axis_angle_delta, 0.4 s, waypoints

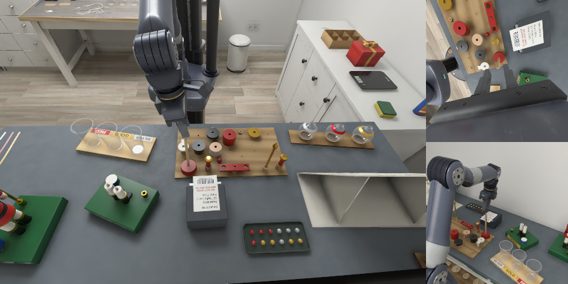R 491 222 236, -6 16 -99, 94 34 0, 30. Base. Camera 839 378 667, -59 -13 -79, -25 97 3

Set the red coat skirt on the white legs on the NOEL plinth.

position: 0.1 -0.1 -0.6; rotation: 0.29 0.39 -0.88 0.1
